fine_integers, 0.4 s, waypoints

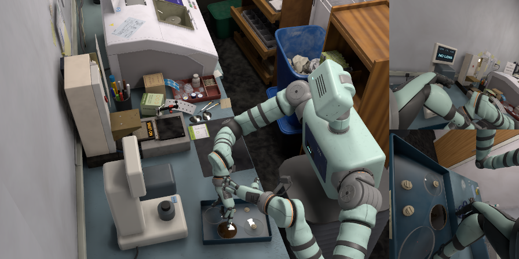R 466 88 59, 37 13 -92, -30 95 1, 61, tips 13 -11 103, 13 89 104, 6 36 63. L 416 128 300, -7 -90 -44, -99 13 -11, 81, tips 13 10 103, 18 -89 104, 3 -89 105. Camera 686 897 1387, -12 -68 -73, -98 20 -3
46635,8817,5929,-4123,27082,1011,6064,1273,-1074,10317,1264,8864,10393,564,3637,6259,41579,12757,30040,13771,-16830,9810,8060,1266,1024,10334,1784,-8896,10429,342,-8945,10527

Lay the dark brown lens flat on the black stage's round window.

45808,10325,5837,-10186,25673,2230,6091,1285,-1102,10319,1265,8942,10393,565,3638,6225,41589,12744,30034,13772,-16843,9809,8060,1265,1024,10334,1784,-8896,10429,342,-8945,10527
